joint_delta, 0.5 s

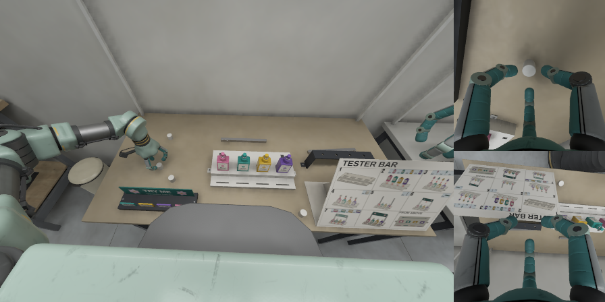R joints 115 83 -88 115 -136 149 88, 334 -459 1219, -1 0 -100, 42 91 -1, 44, tips 0 -30 147, 26 15 146, -26 16 147. L joints 71 54 -99 93 -125 79 80, 476 344 879, 0 0 -100, 50 87 0, 43, tips 0 30 147, 26 -15 147, -25 -15 146. Torso joints 486. Base. Head 2 54. Camera 98 2 1511, 58 2 -81, 4 -100 0

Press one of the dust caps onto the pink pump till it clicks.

Ri500500500m500500500 L458480505458497460502499t500500500i500500500m500500500 B500500500
